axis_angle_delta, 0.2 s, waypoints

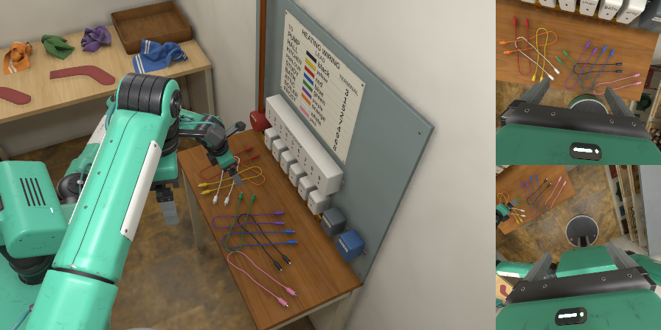R 348 5 1533, 0 0 -100, 0 -100 0, 110. L 498 412 1109, 29 9 -95, 26 -97 -1, 110. Base. Camera 417 -467 2110, 10 66 -74, 99 -16 -1

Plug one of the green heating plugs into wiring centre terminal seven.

right position: 0.0 0.0 0.0; rotation: 0.61 -0.79 -0.04 0.1
left position: 0.0 -0.1 0.2
base: 0.0 0.0 0.0
